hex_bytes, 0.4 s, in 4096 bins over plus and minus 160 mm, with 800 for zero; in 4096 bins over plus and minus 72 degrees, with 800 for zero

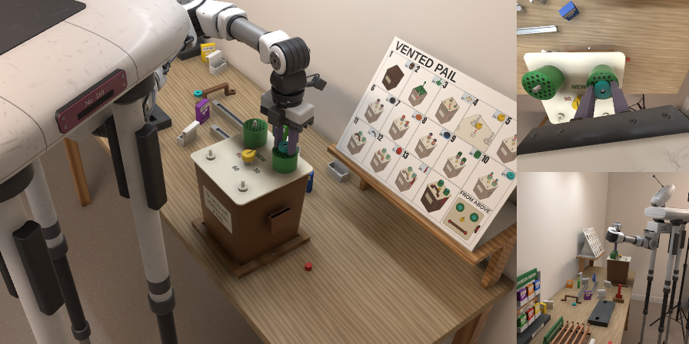R 71 814 1038, 0 100 0, 75 0 -66, 28. Base. Camera 1117, 1 65 76, 100 -1 0

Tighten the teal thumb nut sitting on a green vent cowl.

8027FC8027F47F2D41FFF800800800
